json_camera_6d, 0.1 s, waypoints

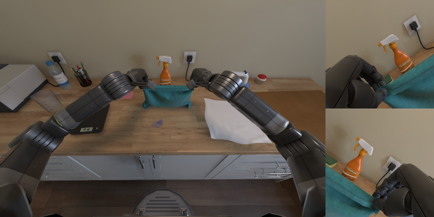R 139 -113 587, -16 29 94, -9 -96 28, 0, tips 13 40 125, 20 53 126, 3 52 126, -13 47 122, -28 49 109. L -85 -111 586, 16 29 94, -10 95 -28, 0, tips 17 -43 122, 21 -57 125, 4 -56 124, -12 -53 122, -28 -54 109. Base. Head 0 48. Camera 1481, 0 -67 -74
{"right": {"position": [0.139, -0.113, 0.587], "rotation": [-0.983, 0.040, -0.181, -0.090, -0.956, 0.278], "gripper": 0.000, "thumb": [0.013, 0.040, 0.125], "index": [0.020, 0.053, 0.126], "middle": [0.003, 0.052, 0.126], "ring": [-0.013, 0.047, 0.122], "little": [-0.028, 0.049, 0.109]}, "left": {"position": [-0.085, -0.111, 0.586], "rotation": [0.982, 0.050, -0.181, -0.100, 0.954, -0.281], "gripper": 0.000, "thumb": [0.017, -0.043, 0.122], "index": [0.021, -0.057, 0.125], "middle": [0.004, -0.056, 0.124], "ring": [-0.012, -0.053, 0.122], "little": [-0.028, -0.054, 0.109]}, "base": [0.000, 0.000, 0.000], "head": [-0.001, 0.836]}

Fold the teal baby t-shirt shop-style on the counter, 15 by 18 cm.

{"right": {"position": [0.139, -0.075, 0.584], "rotation": [-0.983, 0.042, -0.181, -0.091, -0.958, 0.273], "gripper": 0.000, "thumb": [0.017, 0.065, 0.115], "index": [0.019, 0.038, 0.120], "middle": [0.005, 0.045, 0.123], "ring": [-0.013, 0.047, 0.122], "little": [-0.027, 0.049, 0.109]}, "left": {"position": [-0.085, -0.074, 0.583], "rotation": [0.982, 0.052, -0.182, -0.102, 0.956, -0.275], "gripper": 0.000, "thumb": [0.017, -0.056, 0.116], "index": [0.020, -0.049, 0.121], "middle": [0.004, -0.053, 0.123], "ring": [-0.012, -0.053, 0.122], "little": [-0.028, -0.055, 0.109]}, "base": [-0.001, 0.000, 0.000], "head": [-0.004, 0.834]}
